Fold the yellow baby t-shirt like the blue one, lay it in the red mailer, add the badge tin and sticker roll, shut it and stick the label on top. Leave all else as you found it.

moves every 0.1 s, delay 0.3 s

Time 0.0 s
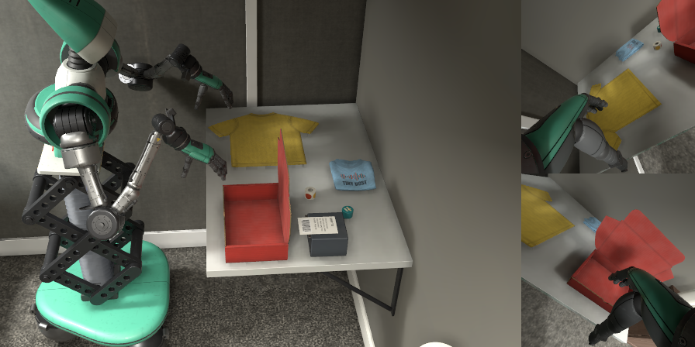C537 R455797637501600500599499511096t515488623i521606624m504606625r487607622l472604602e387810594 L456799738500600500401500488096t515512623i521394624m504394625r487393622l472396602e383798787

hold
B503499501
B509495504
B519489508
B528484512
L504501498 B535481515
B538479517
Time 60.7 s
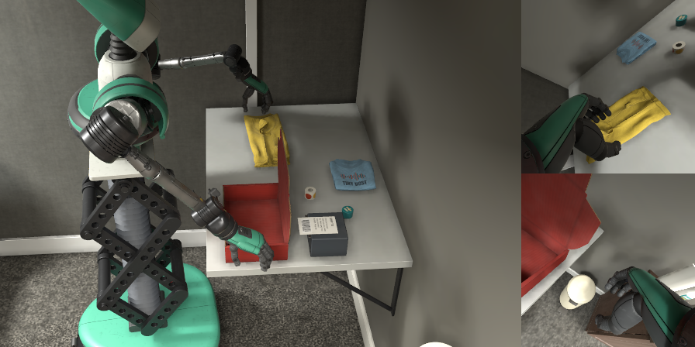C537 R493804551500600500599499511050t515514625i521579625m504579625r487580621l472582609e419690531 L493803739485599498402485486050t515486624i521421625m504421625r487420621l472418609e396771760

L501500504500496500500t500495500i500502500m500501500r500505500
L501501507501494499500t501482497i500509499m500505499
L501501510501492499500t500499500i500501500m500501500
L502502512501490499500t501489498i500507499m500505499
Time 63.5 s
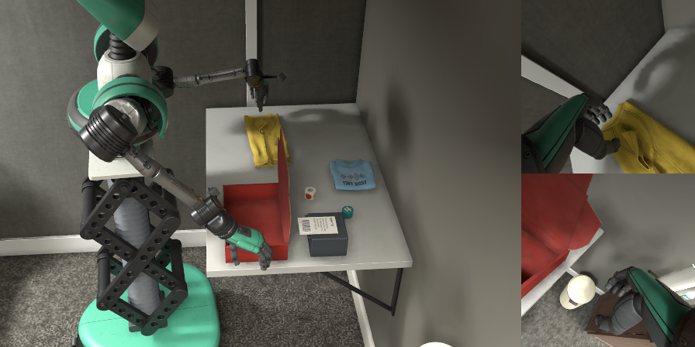C537 R493803551501600500599499511050t515514625i521579625m504579625r487580621l472582609e419690531 L499821776499600498488498401040t515481624i521426626m504426626r488425621l472423609e411781745

L501508507502491499500
L501507505501493499500
L501505504501495500500
L500502502500497500500
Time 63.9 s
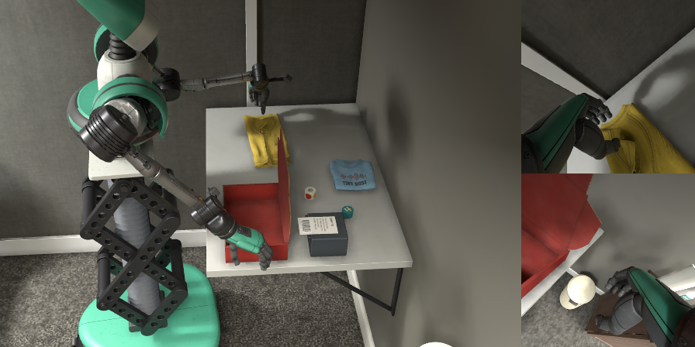C537 R493803551501600500599499511050t515514625i521579625m504579625r487580621l472582609e419690531 L499825780499600499505499400040t515481624i521426626m504426626r488425621l472423609e416781743

Le500498503
hold
hold
L500503501t500497500i500503500m500502500r500503500l500503500
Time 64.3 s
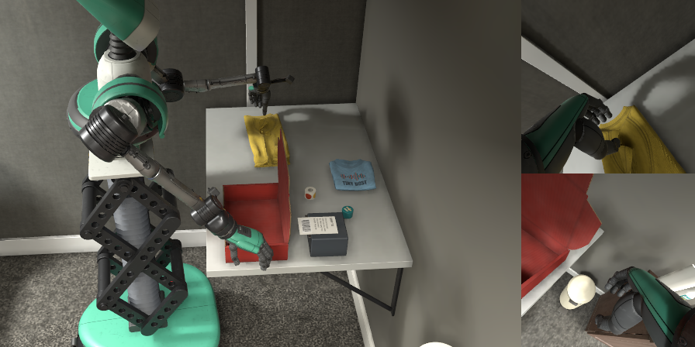C537 R493803551501600500599499511050t515514625i521579625m504579625r487580621l472582609e419690531 L500827781500600500512500401040t515481624i521426626m504426626r488425621l472423609e418781742

L500507502t500495499m500502499
L499510503t500498500i500502500r500502500
L499512503m500501500
L499513503
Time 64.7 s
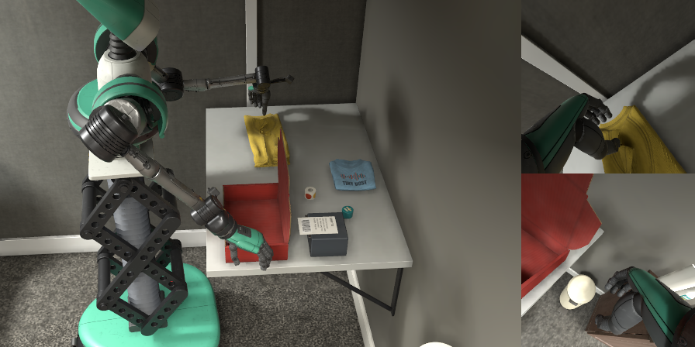C537 R493803551501600500599499511050t515514625i521579625m504579625r487580621l472582609e419690531 L500828781500600500513500401039t515480624i521426626m504426626r488426621l472424609e418781743

L499512503
L499511503
L499509502
hold
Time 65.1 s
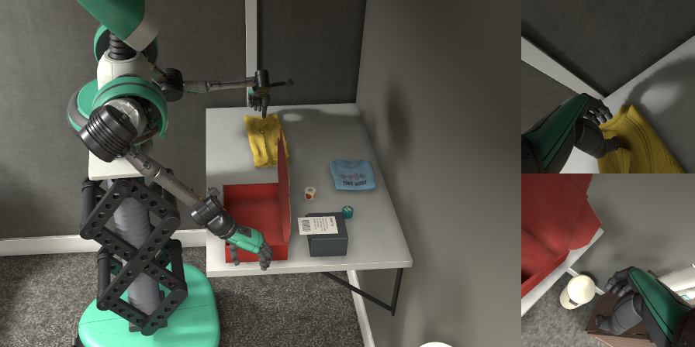C537 R493803551501600500599499511050t515514625i521579625m504579625r487580621l472582609e419690531 L499833783500600500513500401035t515478624i521428626m504428625r488428621l472426609e418781742

hold
hold
hold
L500500500
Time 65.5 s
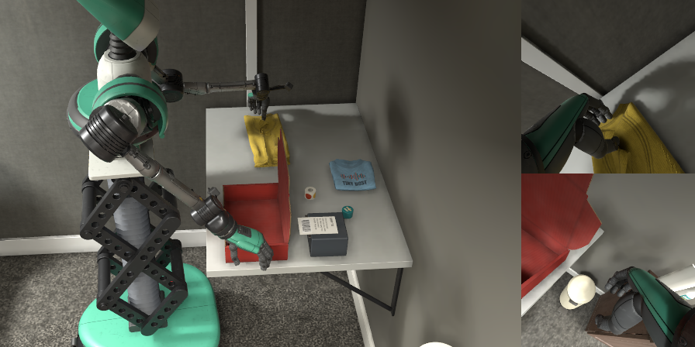C537 R493803551501600500599499511050t515514625i521579625m504579625r487580621l472582609e419690531 L499836784500600500512500401035t515478624i521428626m504428625r488428621l472426609e418781742

L500502500
L500503500
L500504500
L500504500
L500504500
L500503500
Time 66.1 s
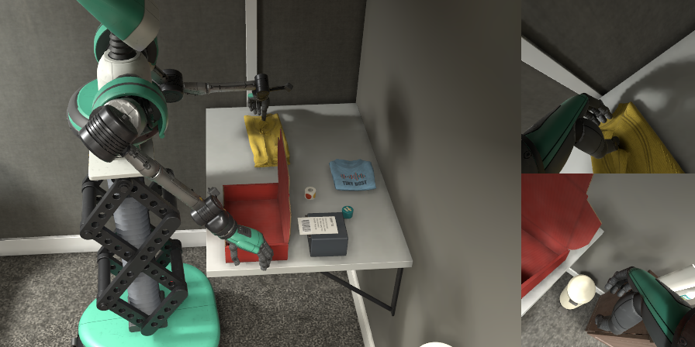C537 R493803551501600500599499511050t515514625i521579625m504579625r487580621l472582609e419690531 L499837784500600500512500401035t515478624i521428626m504428625r488428621l472426609e418781741

L500503500
L500504500
L500504500
L500504500
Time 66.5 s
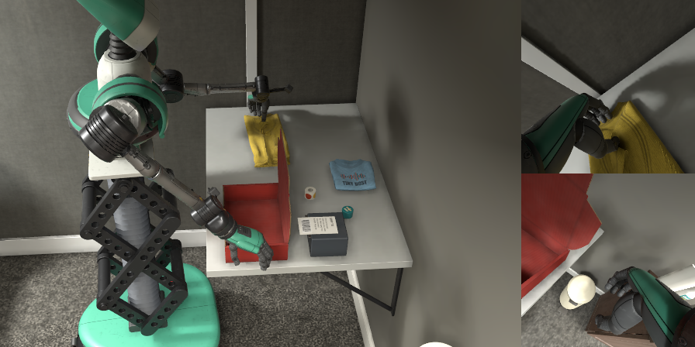C537 R493803551501600500599499511050t515514625i521579625m504579625r487580621l472582609e419690531 L499838783500600500512500401035t515478624i521428626m504428625r488428621l472426609e418782741

L499504501
L499504501
hold
L499504500
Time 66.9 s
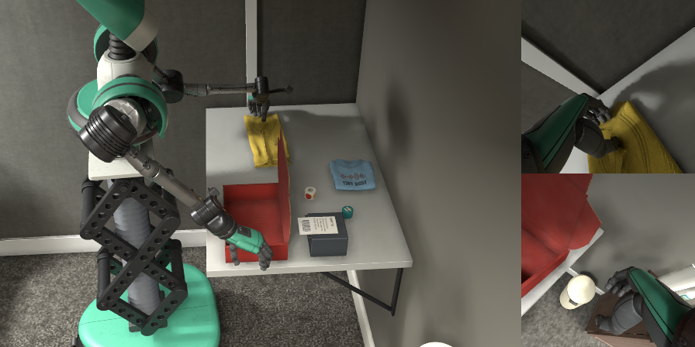C537 R493803551501600500599499511050t515514625i521579625m504579625r487580621l472582609e419690531 L499839783500600500512500401035t515478624i521428626m504428625r488428621l472426609e418782741

hold
Lt501500501
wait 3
Lt501497500i500503500m500503500r500502500l500503500
Lt501494500i500506500m500505500r500505500l500506500
Lm500505500
Lt501494500i500506500m500505500r500505500l500505500
Lt500493500i500506500m500505500r500505500l500505500
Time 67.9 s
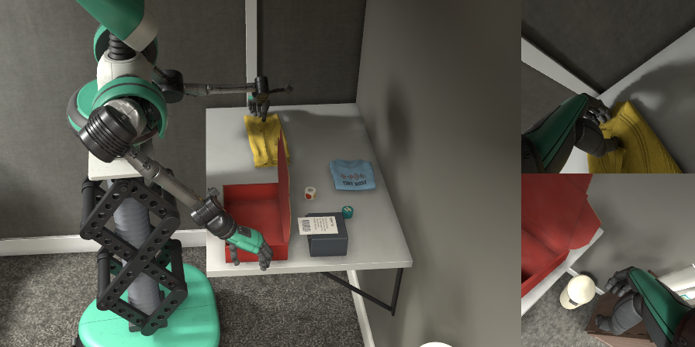C537 R493803551501600500599499511050t515514625i521579625m504579625r487580621l472582609e419690531 L499839783500600499512499401034t515478625i521429626m504429625r488428621l472426609e418782741

Li500506500m500505500r500505500l500505500
L499504501t501493500i500506500m500505500r500505500l500505500
Lt501492499i500506500m500506500r500505500l501505500
Lt501492499i500506500m500506500r500505500l501505500
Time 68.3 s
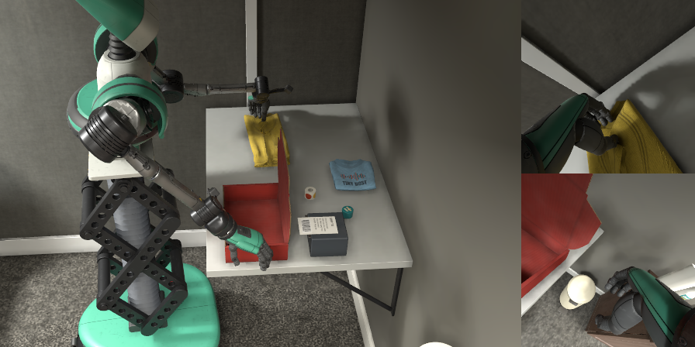C537 R493803551501600500599499511050t515514625i521579625m504579625r487580621l472582609e419690531 L499839783501600499512499401020t514473625i521438626m504436626r488436621l472435609e418782741

Lt501492499i500507499m500506499r500505500l500505500
Li500507500m500506500r500505500l500504500
Lt501499500i500506499m500505500r500505500l500505500
Li500506499m500505500r500505500l500505500
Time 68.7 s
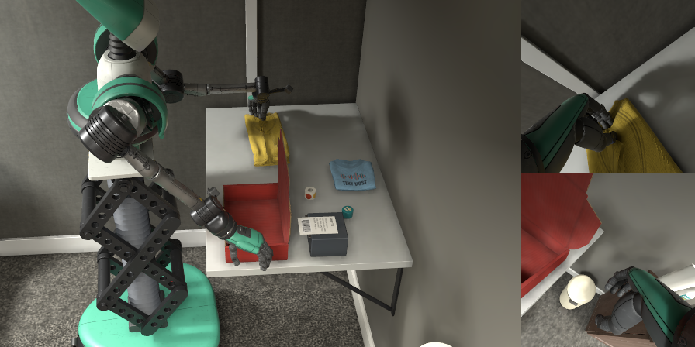C537 R493803551501600500599499511050t515514625i521579625m504579625r487580621l472582609e419690531 L499839783500600499512499401008t514467625i521444626m504443626r488441622l473440609e418782741

Lm500506500r500505500l500505500
Lt502483495i499508497m500504498r500506500l500505500
Lt504468486i498515493m501507495
Lt506457477i497522489m501511493
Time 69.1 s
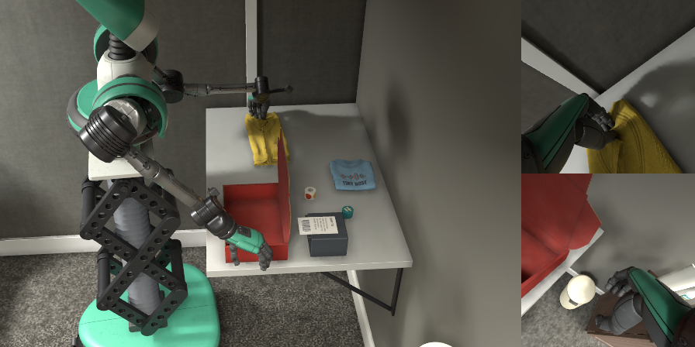C537 R493803551501600500599499511050t515514625i521579625m504579625r487580621l472582609e419690531 L499839783500600500512500401001t514465625i521450626m504449626r487448622l472447609e418782741

hold
Lt506458477
L499505501t506458477
hold
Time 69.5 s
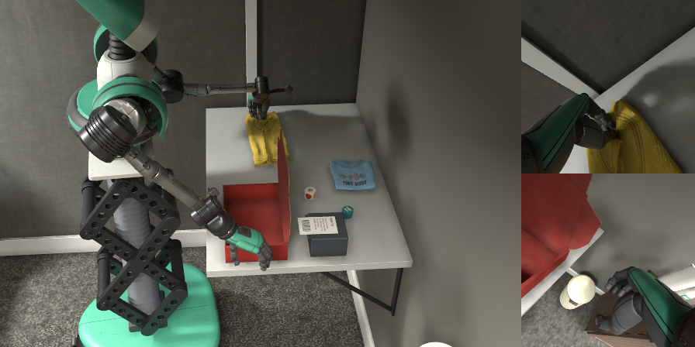C537 R493803551501600500599499511050t515514625i521579625m504579625r487580621l472582609e419690531 L499839783500600500512500401000t515464625i521451625m505450625r487453622l472451609e418782741

hold
L499504501
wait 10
L499505501
hold
hold
L499502500
L499498500
L499492500
L499487499
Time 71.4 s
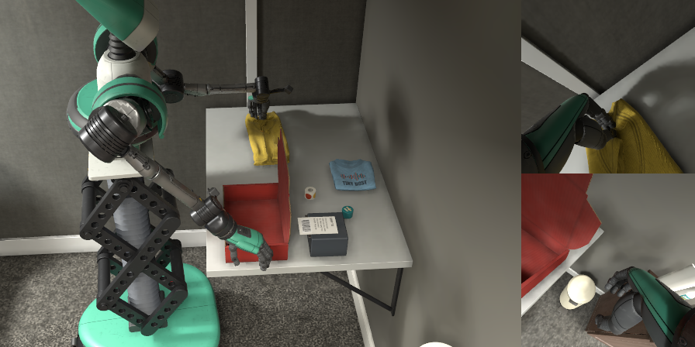C537 R493803551501600500599499511050t515514625i521579625m504579625r487580621l472582609e419690531 L499839783500600500512500401000t515463625i521450625m505450626r487453622l472451609e418782741

L500484497
L500483496
L501483495
L501484494
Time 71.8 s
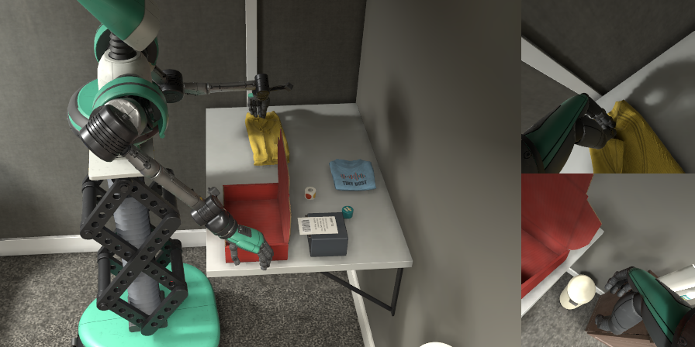C537 R493803552501600500599499511050t515514625i521579625m504579625r487580621l472582609e419690531 L499835783500600500513500401000t515462624i522450626m505451625r487453622l472451609e418782741

L501485492
L501486491
L502487489
L502487489
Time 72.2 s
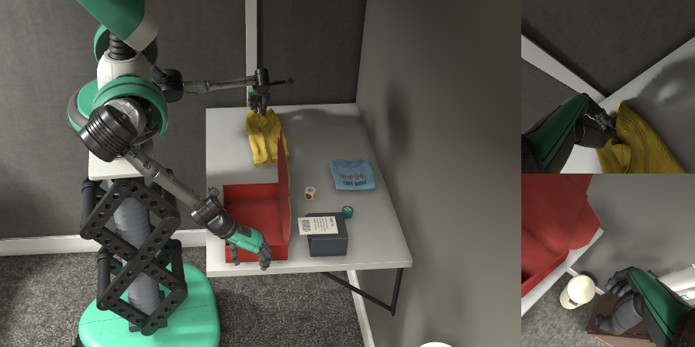C537 R493803551501600500599499511050t515514625i521579625m504579625r487580621l472582609e419690531 L499828780500600500512500401000t515462624i522449626m505451625r487453622l472451609e417781742

L501490491
L501493493
L500497496500500501500
hold
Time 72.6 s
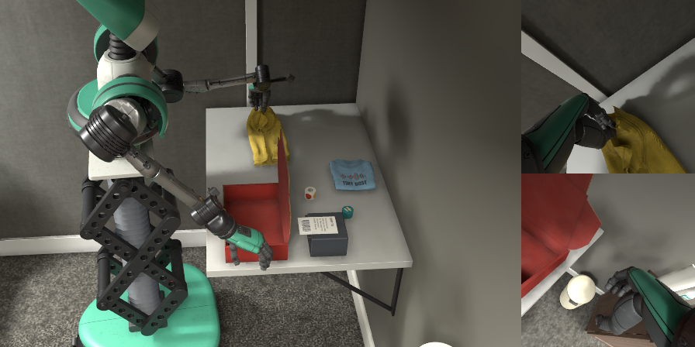C537 R493803551501600500599499511050t515514625i521579625m504579625r487580621l472582609e419690531 L500823777500600500512500401000t516462624i522449626m505451625r487453622l472451609e418782741

hold
hold
hold
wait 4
L501498499
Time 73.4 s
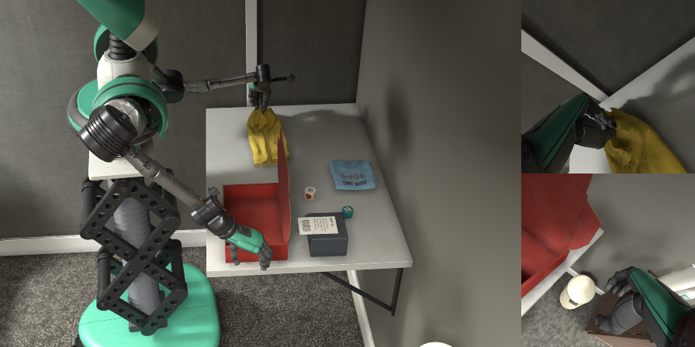C537 R493803551501600500599499511050t515514625i521579625m504579625r487580621l472582609e419690531 L500822775499600500512500401000t516462624i522449626m505451625r487453622l472451609e418782741

L501496497
L501493494
L501491493
L501490491
L502489489
L502488486500500499500
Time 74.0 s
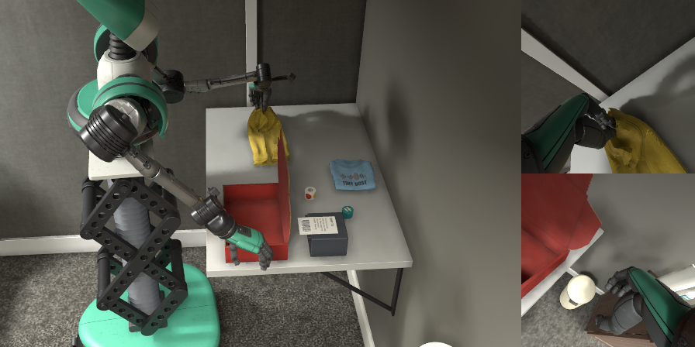C537 R493803551501600500599499511050t515514625i521579625m504579625r487580621l472582609e419690531 L501820774499600500512500401000t516462624i522449626m505451625r487453622l472451609e419782741

L502488485
L502489484
L502490483
L502491481
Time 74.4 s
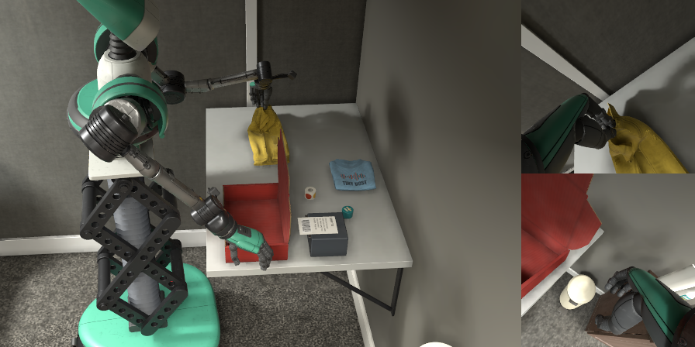C537 R493803551501600500599499511050t515514625i521579625m504579625r487580621l472582609e419690531 L501816769500600500512500401000t516462624i522449626m505451625r487453622l472451609e420782739

L502492480e505500496
L503493480e506499496
L503494481
L503495480
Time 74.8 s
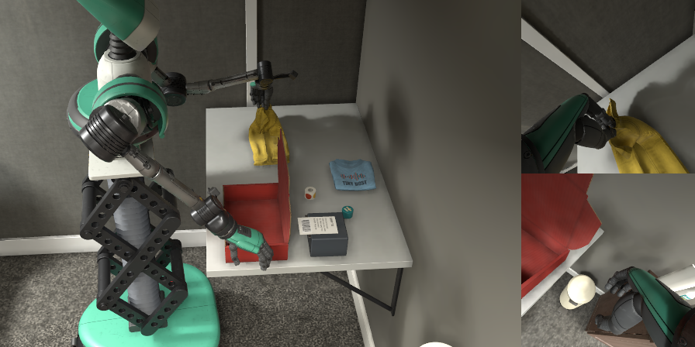C537 R493803551501600500599499511050t515514625i521579625m504579625r487580621l472582609e419690531 L502812761500600500512500401000t516462624i522449626m505451625r487453622l472451609e422782737

L503497479
L503500480e505507481
L503502480e504509475
L503504480e503508477
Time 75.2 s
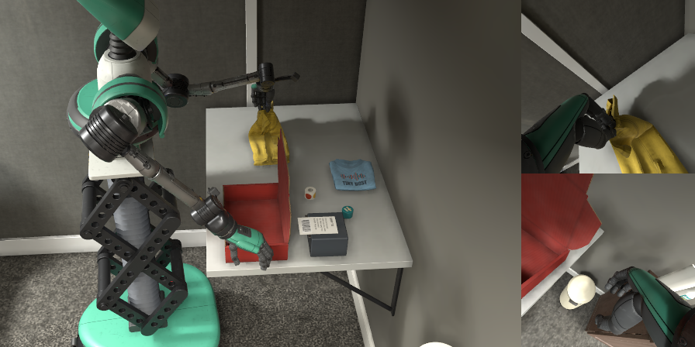C537 R493803551501600500599499511050t515514625i521579625m504579625r487580621l472582609e419690531 L504810753500600500512500401000t516462624i522449626m505451625r487453622l472451609e423782735

L503505480e503504482
L503507480
L503508480
L502509482
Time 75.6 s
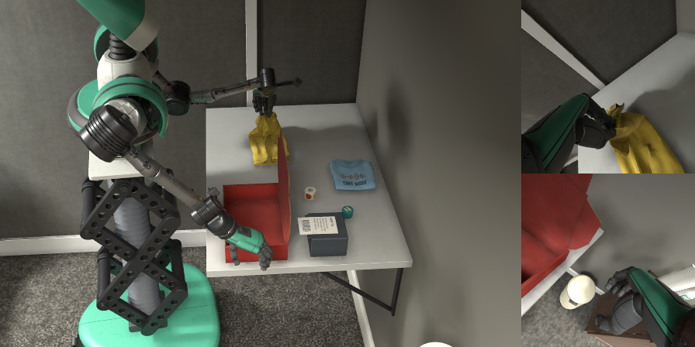C537 R493803551501600500599499511050t515514625i521579625m504579625r487580621l472582609e419690531 L505811745500600500512500401000t516462624i522449626m505451625r487453622l472451609e425785727

L502510483
L502511484
L502512484
L502512486
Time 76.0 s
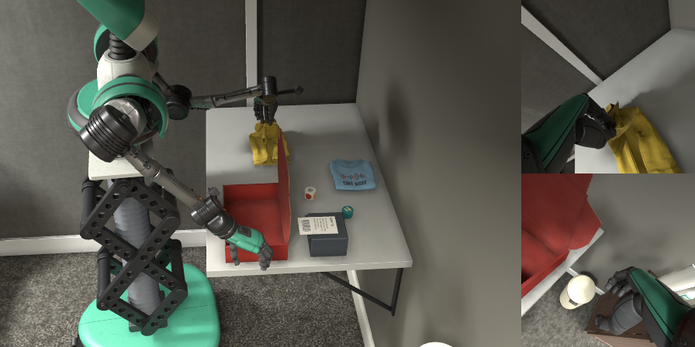C537 R493803551501600500599499511050t515514625i521579625m504579625r487580621l472582609e419690531 L506814737500600500512500401000t516462624i522449626m505451625r487453622l472451609e426786722

L502512488
L502511491
L501509493
L501507495
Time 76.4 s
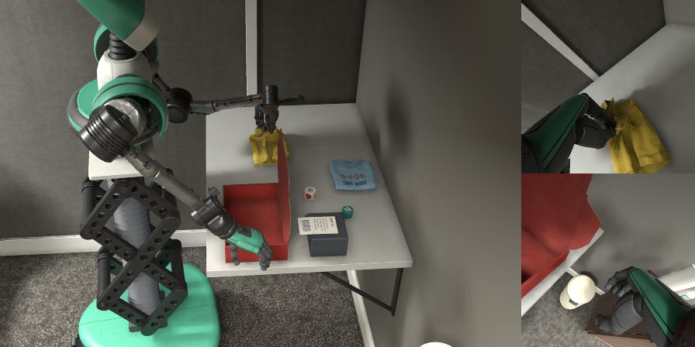C537 R493803551501600500599499511050t515514625i521579625m504579625r487580621l472582609e419690531 L507819731500600500513500401000t516462624i522449626m505451625r487453622l472451609e427787718

L501505496
hold
L500501499
hold
